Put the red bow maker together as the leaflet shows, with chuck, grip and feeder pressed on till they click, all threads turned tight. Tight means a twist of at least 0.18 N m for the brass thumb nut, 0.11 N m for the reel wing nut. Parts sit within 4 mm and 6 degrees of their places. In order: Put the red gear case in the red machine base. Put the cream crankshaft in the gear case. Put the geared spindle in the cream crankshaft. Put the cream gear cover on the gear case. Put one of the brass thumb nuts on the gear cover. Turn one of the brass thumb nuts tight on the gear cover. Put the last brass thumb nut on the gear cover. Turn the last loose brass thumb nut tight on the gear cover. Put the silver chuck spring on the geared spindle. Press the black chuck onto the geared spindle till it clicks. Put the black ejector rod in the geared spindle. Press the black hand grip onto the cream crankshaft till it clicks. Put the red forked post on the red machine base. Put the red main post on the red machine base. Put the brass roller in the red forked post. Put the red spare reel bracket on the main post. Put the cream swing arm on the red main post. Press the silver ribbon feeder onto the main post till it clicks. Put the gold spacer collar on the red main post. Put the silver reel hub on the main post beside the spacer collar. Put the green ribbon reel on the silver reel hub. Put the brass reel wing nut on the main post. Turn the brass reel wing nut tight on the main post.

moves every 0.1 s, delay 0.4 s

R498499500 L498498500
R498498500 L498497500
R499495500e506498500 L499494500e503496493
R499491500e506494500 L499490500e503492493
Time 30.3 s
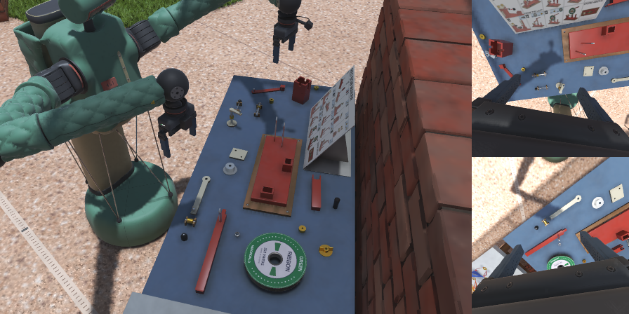C544 R456698465500600500557500582110e337662423 L546692588500600500443500418110e506657707

R498487500e505490500 L498487500e503488494
R498484500e505487500 L498484500e503485494
R498479500e506483500 L498479500e503481493
R499477500e506482500 L498476500e504479493
R499474500e506480500 L498473500e503477493
R499474500e506479500 L499474500e503478492
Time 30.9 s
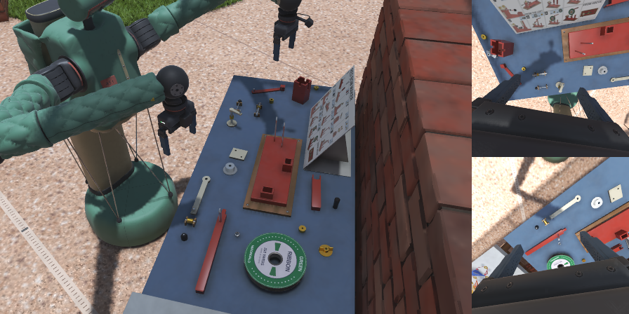C544 R456695465500600500557500582110e337659423 L546689588500600500443500418110e506654707

R498475500e506480500 L499475499e503479492
R498477500e506481500 L498477499e504479493
R498477500e506480500 L498476500e503478493
R498478500e506481500 L498477500e503478494
R498479500e506482500 L498478500e503479493
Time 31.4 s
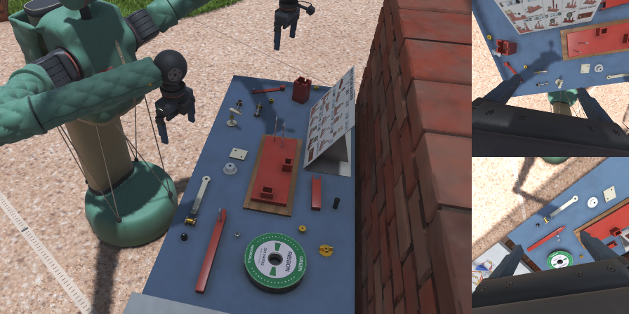C544 R456683465500600500557500582110e338648423 L546677589500600500443500418110e506643707

R499479499e506482500 L498479500e503480493
R499480499e506482500 L499479500e504481493
R498478500e506481500 L499477500e504479493
R498476500e506480500 L498476500e503477493
R498477500e506480500 L498476500e503478493
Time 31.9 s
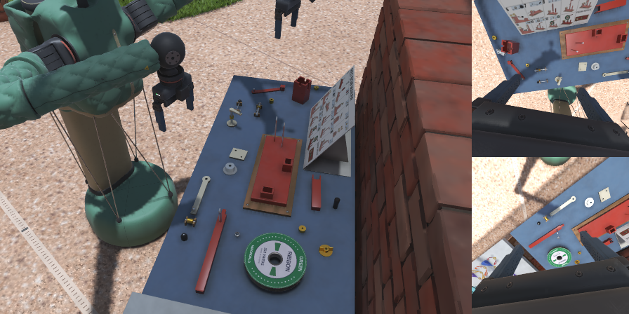C544 R456672465500600500557500582110e337636423 L546665588500600500443500418110e506632707

R498477500e506480500 L498476500e503478492
R498477500e506481500 L498477500e504478492
R499478500e507481500 L498477500e504478493
R499477500e506480500 L498477500e504478493
R498475500e506479500 L498475500e503477492
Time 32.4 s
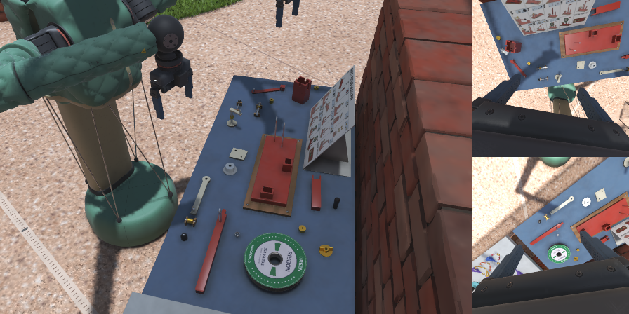C544 R456660465500600500557500582110e337623423 L546653588500600500443500418110e506618707

R498477500e506480500 L498476500e503478492
R498479500e506481500 L498478500e504479492
R498478500e507481500 L498477499e504478492
R498476500e507480500 L498476499e504477492
R498477500e506480500 L498476500e504477492
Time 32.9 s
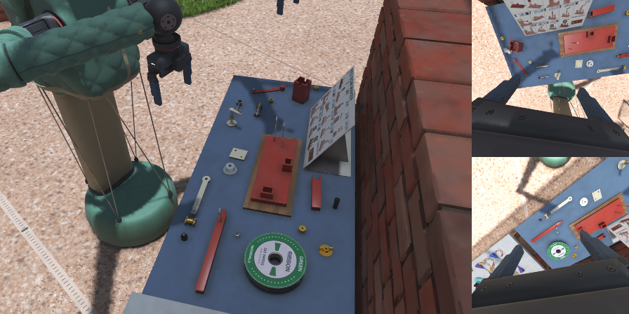C544 R456649465500600500557500582110e337613423 L546642588500600500443500418110e506609707

R498475500e506479500 L498475500e503477492
R498477500e507481500 L498477500e503478492
R498479500e507482500 L498479500e504480492
R498479500e507481500 L498478500e504479492
R499477500e507480500 L498476500e504478492
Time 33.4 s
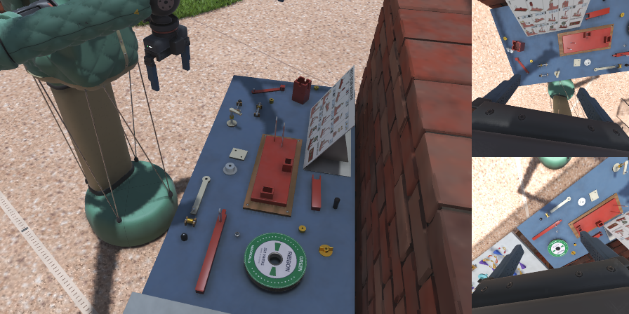C544 R456637465500600500557500582110e337602423 L546631588500600500443500418110e506597707

R498476500e507479500 L498475500e504477492
R498476500e507479500 L498476500e504477492
R498477500e507480500 L498477500e504477492
R498479500e507481500 L498478500e504477492
R498482500e506481500 L498481500e504478492
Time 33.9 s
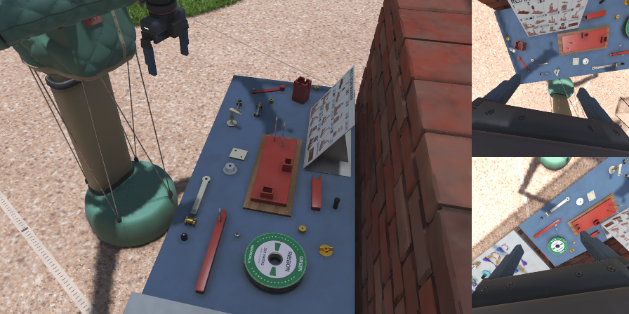C544 R456626465500600500557500582110e337591423 L546619588500600500443500418110e506586707

R498485500e506485500 L498485500e504483492
R498489500e507491500 L498489500e504489492
R498493500 L498492500
hold
hold
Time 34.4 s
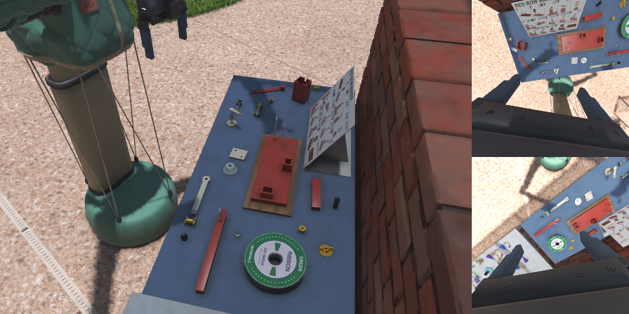C544 R456615465500600500557500582110e337577423 L546608588500600500443500418110e506573708

hold
hold
R498498500 B501499501
B504497505
L498498499 B508493512
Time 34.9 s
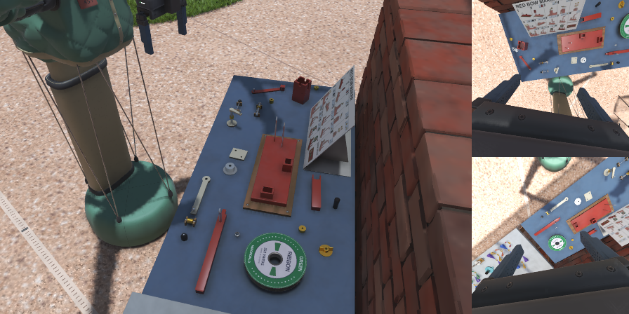C544 R456613465500600500557500582110e337576423 L546606588500600500443500418110e506572708

B513489520
B518485526
B522482532
B526478538
B529476542
B531476543
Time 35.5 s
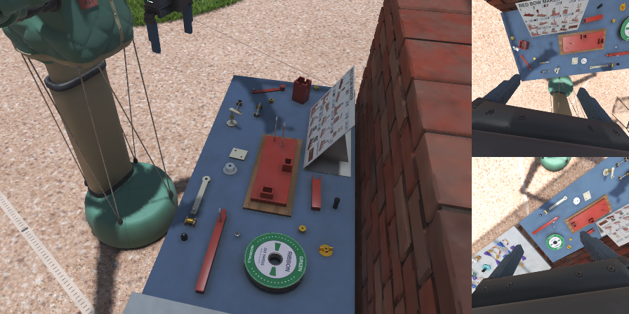C544 R461612465500600500554500584110e345576419 L547606592500600500446500416110e504572709

B532475545
B531475545
B530476544
B529477542
R498498500 B526479537
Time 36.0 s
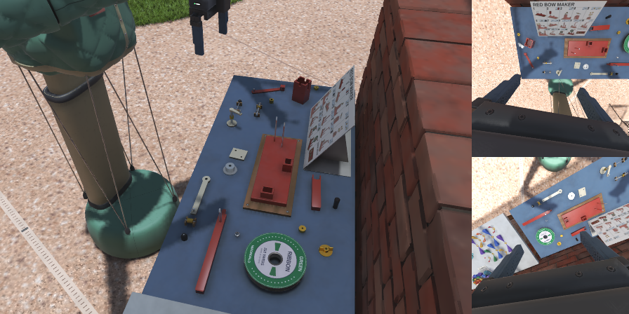C544 R489613466500600500541500591110e385576401 L555606604500600500459500409110e492572714

B522482531
B519484527
B513489519
B508493512
hold
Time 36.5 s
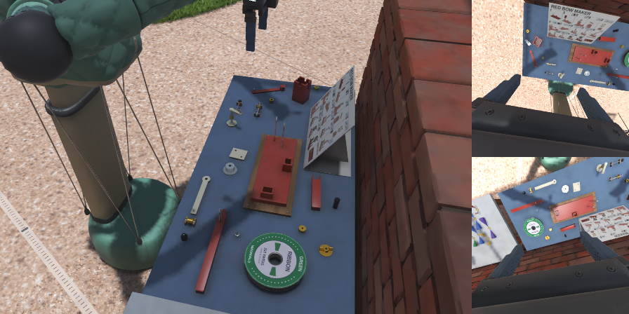C544 R513613470500600500528500596110e414576393 L559606616500600500472500404110e483572717

hold
hold
hold
hold
hold
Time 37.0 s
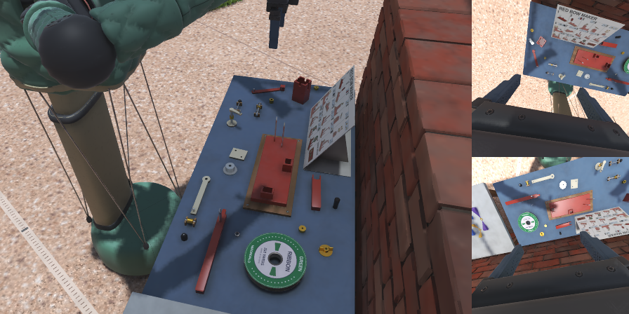C544 R524613473500600500522500598110e430576390 L560606622500600500478500402110e478572718

hold
hold
hold
R496500501500500500460 L497500500500500500478
R494511506500502499460 L500512501500502500500
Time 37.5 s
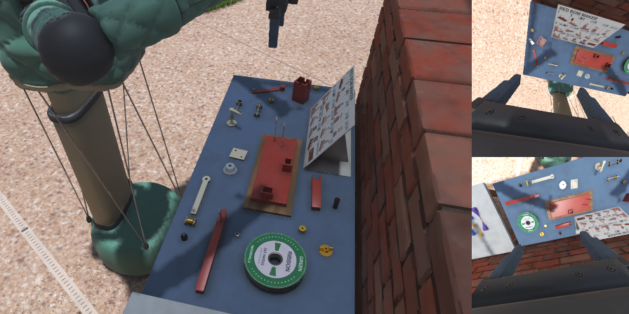C544 R524613474500600500522500598110e430576390 L560606623500600500478500402110e478572717

R491523512499504498460 L503526503500504500500
R489534520499505498460 L505539505500505500500e508514499
R488540528499505498464 L507547507500505500500e508517500
R486542532499505498500 L507551508500505500500e508519501
R486540533499504498500 L506552508500505500500e509521500
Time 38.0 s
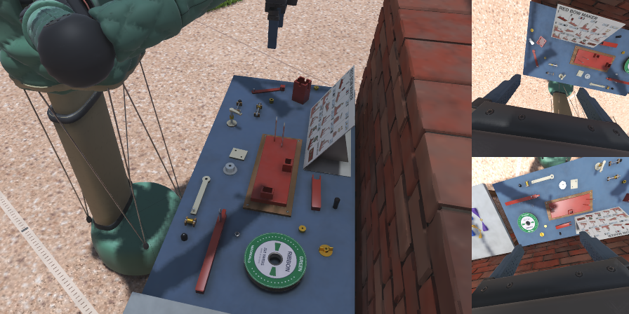C544 R523616476501600500524500597087e430578390 L561610623500600500476500403089e479574718

R485540534500504498500 L505552507500505499500e509519499
R486539533500504498500 L506551507500504499500e509518498
R486539534500504499500 L506550507500504499500e510516496
R487540535500504499500 L506552507500505500500e511517495
R489538534500504498500 L507550506500505500500e512517494
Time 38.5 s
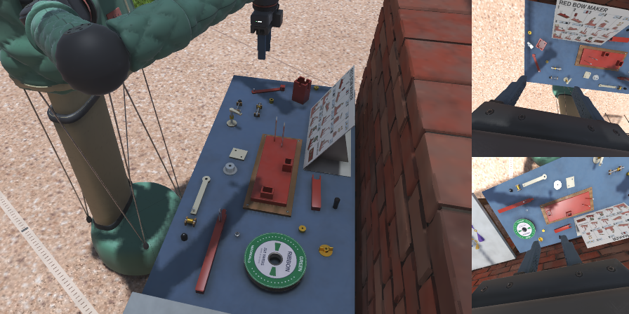C544 R517638491504600497532502595040e438582393 L565636627499600500467500406088e480584721

R488539535500504498500 L507552506500504500500e513517493
R488538535499503498500 L506551507500504499500e513518493
R488538535499503498500 L505550507500504499500e513517492
R488538536500504498500 L505551507500504499500e514519491
R489538536500504499500 L506550506500504500500e515517489
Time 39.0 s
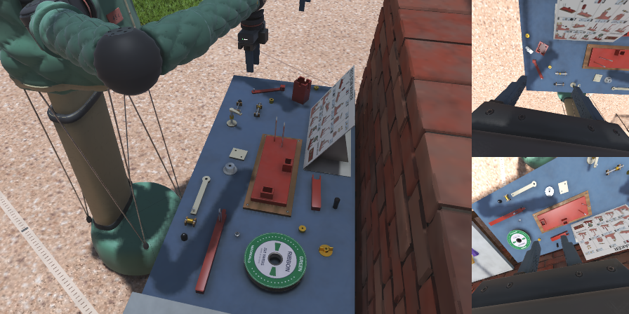C544 R511657508506600496538501592040e449586399 L569662630499600500460500408088e481592722

R489538536500503499500 L506550506500505500500e517518487
R489538536500503498500 L506551506500505499500e517520487
R490537536500503498500 L506551507500504499500e517519486
R490538537500504498500 L505551506500504500500e517519485
R490538538499504498500 L505551506500505500500e518523484
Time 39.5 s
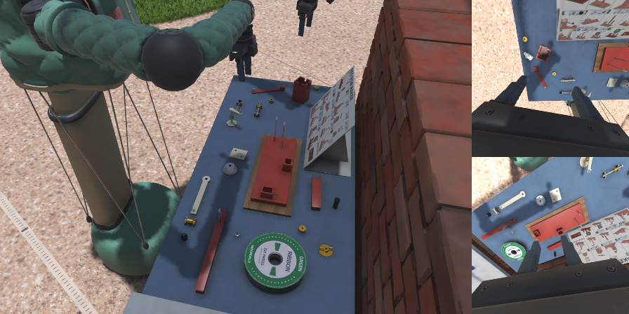C544 R506678527509599494545502589040e466594413 L573690635500600500454500411088e485600720

R490537537499503498500 L505552506500505499500e518523483
R491537537500503499500 L505552506500505499500e519524481
R491539536500504499500 L505551505500505499500e519526481
R492537537500504498500e521532544 L504546504500505499500e517525480
R492537537500503498500e518532545 L502542503500505499500e516524481
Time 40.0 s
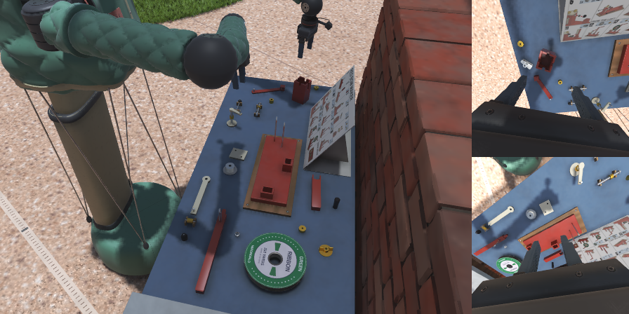C544 R501699547511599492551502586040e483605433 L577718638499600500446500416088e491610716

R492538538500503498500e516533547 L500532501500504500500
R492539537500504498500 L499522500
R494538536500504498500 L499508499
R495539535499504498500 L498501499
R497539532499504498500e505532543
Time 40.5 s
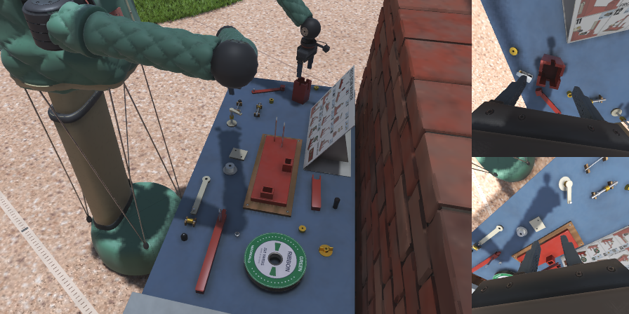C544 R498720567513599490556501583040e494621455 L580745641500600500438500421088e497620710

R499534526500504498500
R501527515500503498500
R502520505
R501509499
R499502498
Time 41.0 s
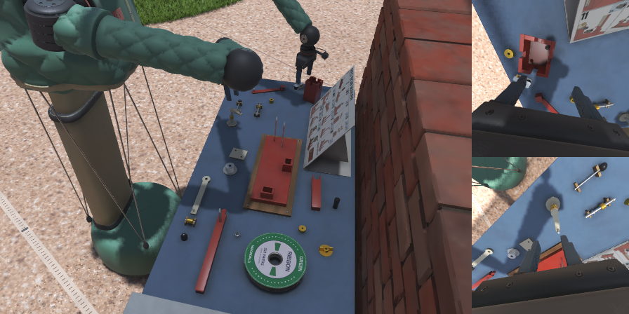C544 R496743588515598487563501578040e499641481 L580751641500600500437500422088e498623708

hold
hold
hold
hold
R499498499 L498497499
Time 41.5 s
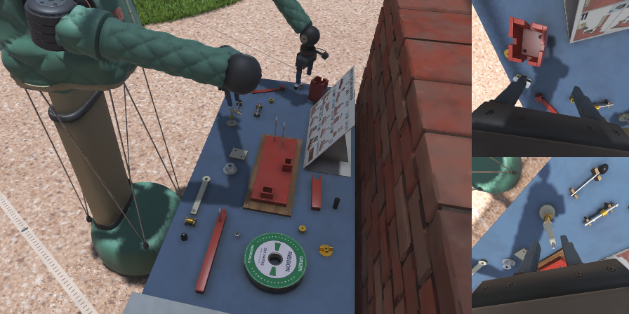C544 R497751590516598487564500577040e499645483 L580751641500600500437500422088e498623708

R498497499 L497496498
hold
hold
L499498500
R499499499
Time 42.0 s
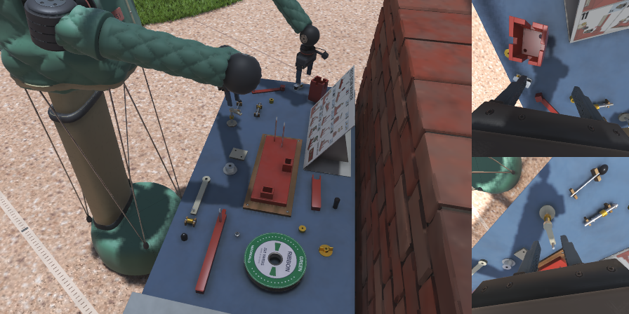C544 R496750591516598487564500577040e499645483 L580751641500600500437500422088e498623708

L502498500
L511497500
L522496500
L533494500e519508474
L538497500500499499500
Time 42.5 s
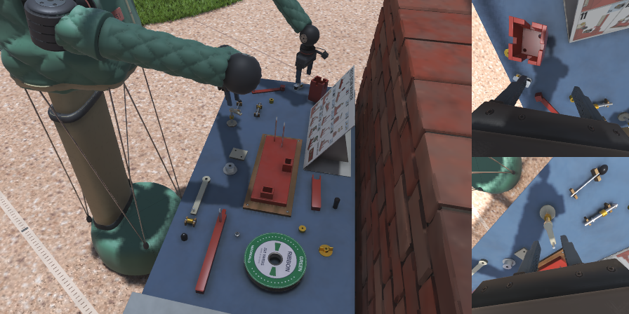C544 R496750590516598487564500577040e499645483 L580751641500600500437500422088e498623708

L535507500
L524519501
L512523500
L502522501
L498518500e509518483
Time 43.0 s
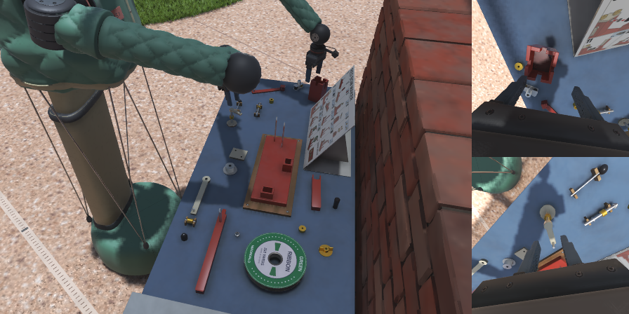C544 R496750590516598487564500577040e499645483 L593750641500600499438499422088e504625701

L498510499
L499503499
hold
hold
hold
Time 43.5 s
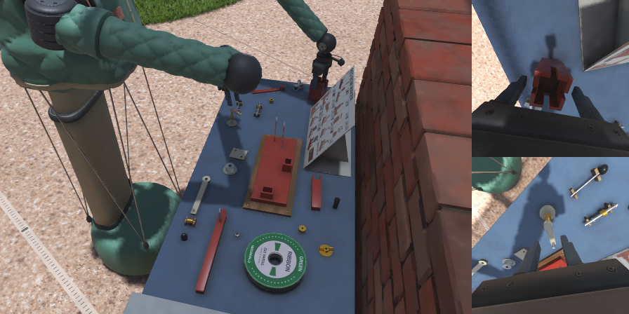C544 R496750591516598487564500577040e499645483 L600762642500600499438500422088e508633694

L498498500501500500460
L498498500501500500460
L498498499500500500460
L499497499500500500460
L499498499500500500490
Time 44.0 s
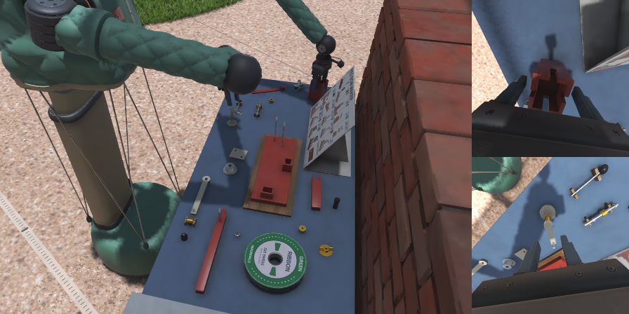C544 R496750590516598487564500577040e499645483 L600763642500600500438500422088e508633693

L499498499500500500490
L498493499500499500490
L498482500500498500500
L495468497500497500500
L486457487500494499500e498480506
L477453475500492499500
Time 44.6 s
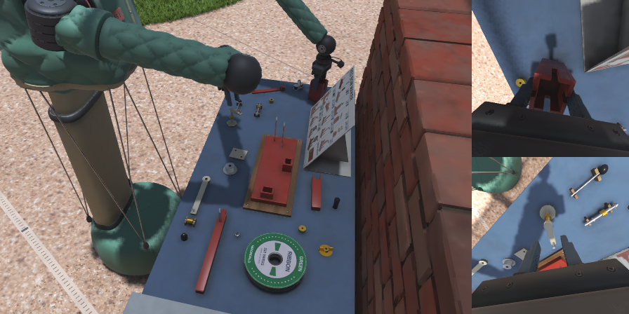C544 R496750590516598487564500577040e499645483 L600763642500600500438500422058e508633693

L472455466500492500500
Re500503502 L470463462500493501500e503487497
L469468459500494500500e505486494
L469470457500494500500e506489492
L469472457500493500500e508491488
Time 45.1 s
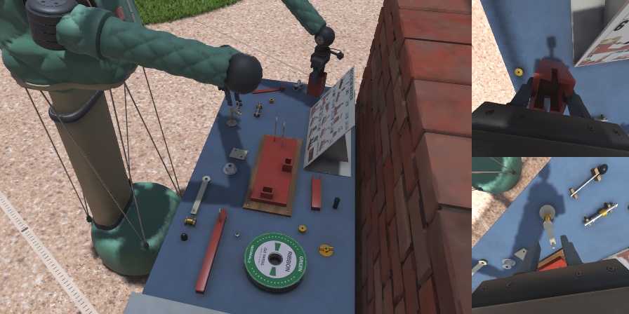C544 R496750591516598487564500577040e499645483 L595748637501600500445500417058e505624698

L468473456500493500500e510491485
L467475456500494500500e510494485
L468474454500495500500e511493483
L468478453500494500500e513494479
L469480452500494500500e515495475
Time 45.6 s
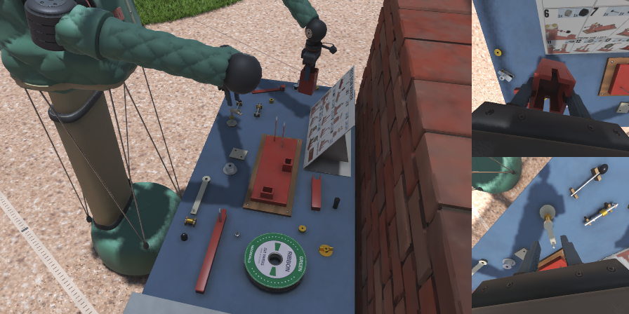C544 R496751590516598487564500577040e499646483 L578732614501600500457500410058e506613698

L471481452500495500500e516494472
L471482450500495500500e517494469
L472485451500495500500e517498467
L475484449499496500500e518500463
L476487448499496500500e518500460
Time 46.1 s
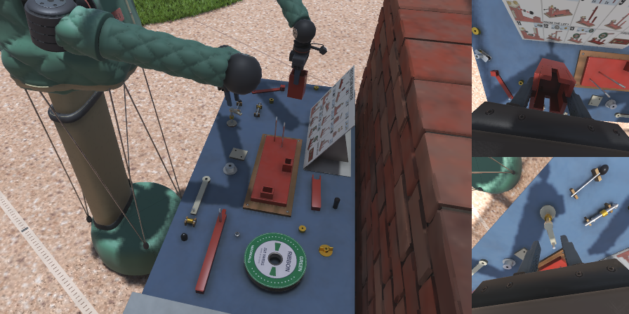C544 R496750590516598487564500577040e499645483 L563722593501600501466501406058e510608692

L478489449500496500500e518502457
L481492452500497500500e516503458
L486494459500497500500
L491500473
L495503487
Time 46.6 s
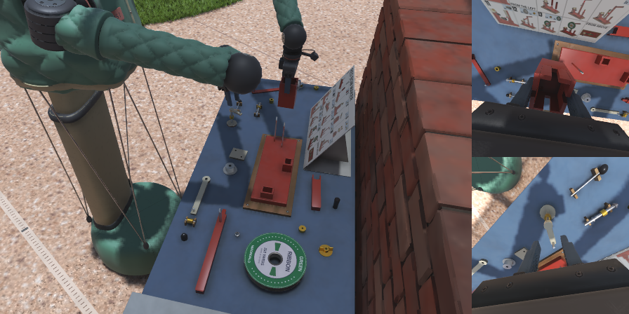C544 R496750590516598487564500577040e499645484 L550715566501600500474500403058e518604675

L498505496
L499504499
hold
hold
hold
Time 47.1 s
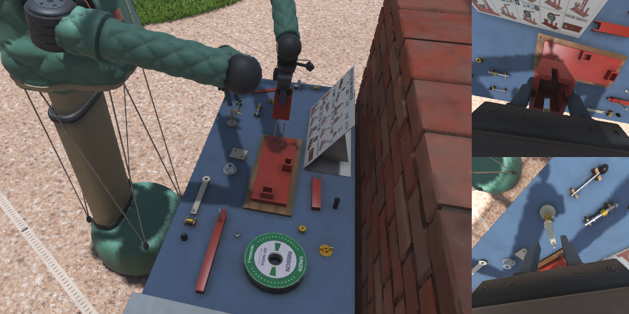C544 R496750590516598487564500577040e499645484 L544716548500600501478501402058e523605660

hold
L498499500
L498501500
hold
L499498499
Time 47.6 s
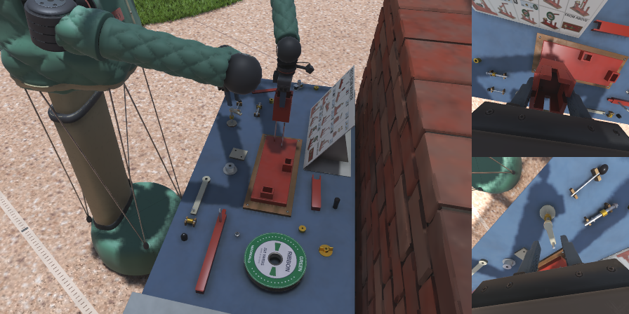C544 R496750590516598487564500577040e499645484 L544718548500600500478500402058e524606659

hold
hold
L498500500
L497505500499500500500
L497507500
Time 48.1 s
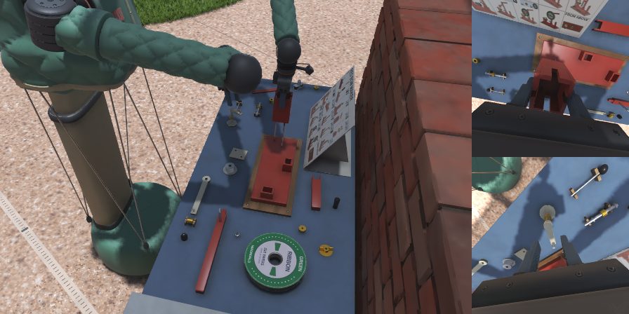C544 R496750591516598487564500577040e499645484 L544719548500600500478500402058e524607659

L498506500
L499506499e502508494
L498506499e502507494
L498503498e502508495
L498500498e502506494
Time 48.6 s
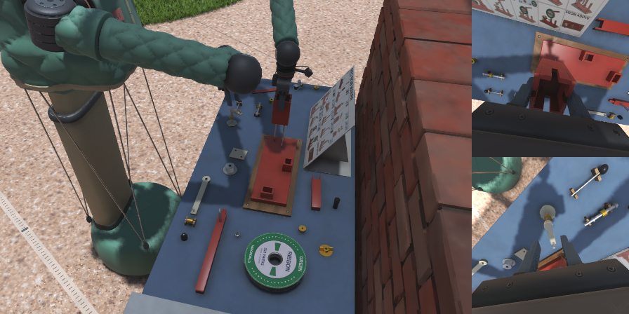C544 R496750590516598487564500577040e499645484 L544722549500600499478499402058e524610660

L498499499
L498498500
L498498501
L499498501
hold
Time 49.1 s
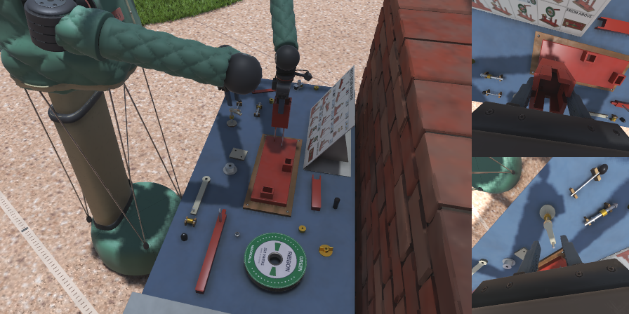C544 R496750590516598487564500577040e499645484 L544725548500600500478500402058e524610658

L500497499
L500497498
L499497498
L499498499
L498498499500500499500
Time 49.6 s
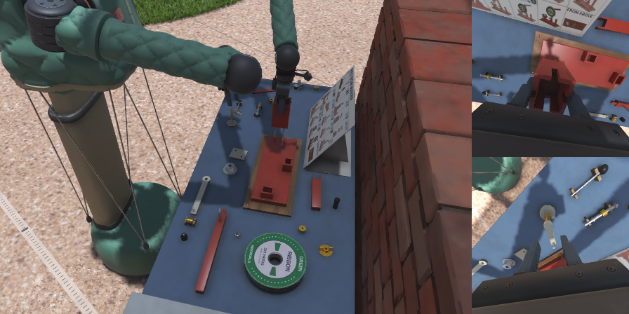C544 R496750590516598487564500577040e499645484 L544726549500600499478499402058e524611659

hold
hold
hold
R501509498500499500500 L499514500
R504519496 L499532500e504525490
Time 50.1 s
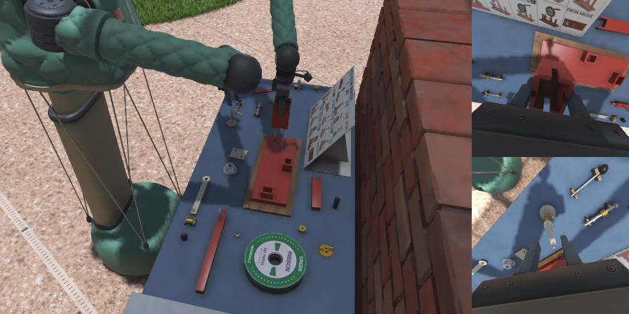C544 R496750590516598487564500577040e499645484 L544726548500600500478500402058e524611658

R504522495500499500500e497511499 L498541500e504530487
R503519496 L498539499e503528487
R502515498 L498534499e502528488
R500511498 L498527500e502522488
R499504499 L498518500
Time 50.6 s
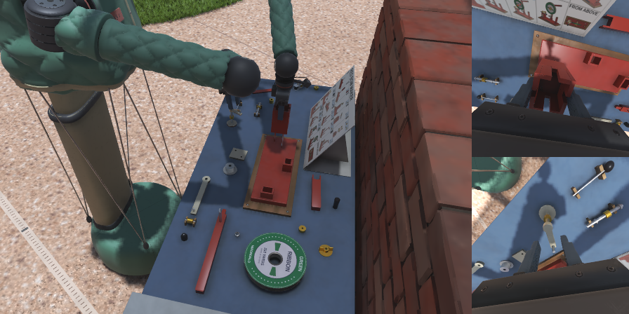C544 R498757589516598487563500577040e498648484 L544738549500600500478500402058e525618656

R498501499 L498512499
L499506499
L499504500
L499501500
L498498499
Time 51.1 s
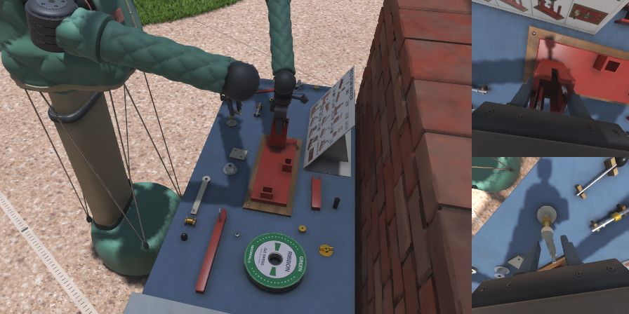C544 R499762589516598487563500578040e498651484 L544753549501600499478500402058e526627652

hold
hold
R499499499500500500460 L499500499500500500514
hold
hold
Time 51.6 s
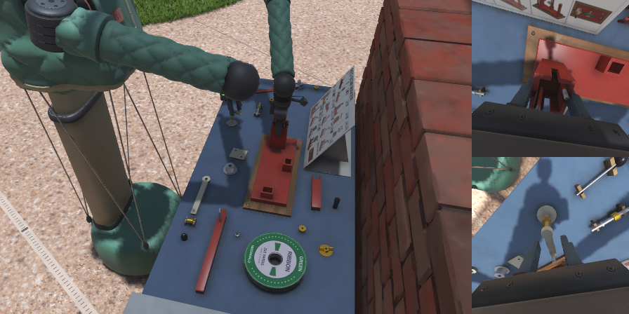C544 R499762589516598487563500578040e498651484 L544754549501600500478500402058e526628652

hold
hold
L498498500
R499493500500499499500 L498491500
R499483500500498499500 L498480500
R499478501499494499500 L498471500500502500500e500487503
